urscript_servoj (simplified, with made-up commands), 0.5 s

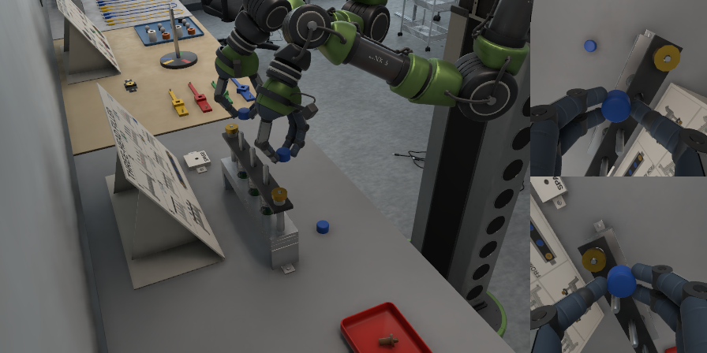R joints -20 3 114 -24 -86 -146, 497 -113 1025, -3 0 -100, -94 33 3, 21, tips 0 -18 145, 12 21 146, -12 19 146. L joints -25 4 114 -25 -87 -144, 490 77 1026, -3 0 -100, 96 28 -3, 20, tips 0 18 146, 12 -19 147, -12 -19 146. Torso joints 759. Base. Camera 817 795 1549, -30 -75 -59, -91 40 -5
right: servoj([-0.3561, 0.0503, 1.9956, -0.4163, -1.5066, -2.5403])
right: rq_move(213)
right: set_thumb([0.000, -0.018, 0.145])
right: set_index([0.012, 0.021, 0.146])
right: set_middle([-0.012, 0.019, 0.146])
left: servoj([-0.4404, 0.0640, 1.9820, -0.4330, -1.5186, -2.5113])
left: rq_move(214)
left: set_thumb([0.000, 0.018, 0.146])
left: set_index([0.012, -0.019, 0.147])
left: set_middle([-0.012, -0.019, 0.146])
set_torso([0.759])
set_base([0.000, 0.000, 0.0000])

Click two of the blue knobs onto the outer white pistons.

right: servoj([-0.4095, 0.1407, 1.8845, -0.3601, -1.4650, -2.5990])
right: rq_move(243)
right: set_thumb([0.000, -0.014, 0.144])
right: set_index([0.012, 0.018, 0.146])
right: set_middle([-0.012, 0.016, 0.145])
left: servoj([-0.4034, 0.1389, 1.8836, -0.3464, -1.4398, -2.6421])
left: rq_move(244)
left: set_thumb([0.000, 0.013, 0.144])
left: set_index([0.012, -0.015, 0.145])
left: set_middle([-0.012, -0.016, 0.146])
